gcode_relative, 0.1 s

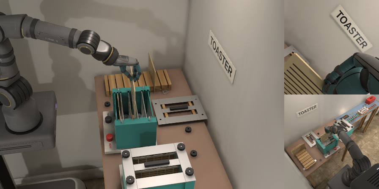R 497 -85 274, 20 -4 -98, 98 -5 20, 0, tips 12 34 103, 18 42 105, 3 43 105. Base. Camera 367 -1020 1009, 13 75 -65, 99 -17 0

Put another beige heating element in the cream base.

G91 G1 X-0.3 Y-0.4 Z-0.8 A0.5 B-0.1 C0.0 S0.0
